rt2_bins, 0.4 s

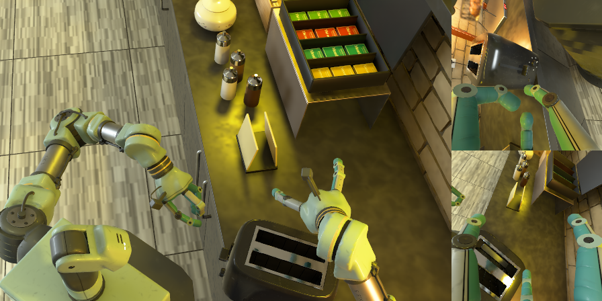R 439 -265 363, 63 37 -68, 53 -85 3, 142, tips 0 -82 147, 71 41 147, -71 41 147. L 334 -45 150, -12 -78 -61, -81 43 -39, 11, tips 0 3 148, 16 -10 109, -16 -9 109. Camera -122 -323 1268, 50 25 -83, 55 -83 8

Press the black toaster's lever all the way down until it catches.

0 128 128 128 128 128 128 0 128 128 128 128 128 128 128 128 128 130 141 132 128 128 128 237 128 128 128 128 128 128 128 128 128
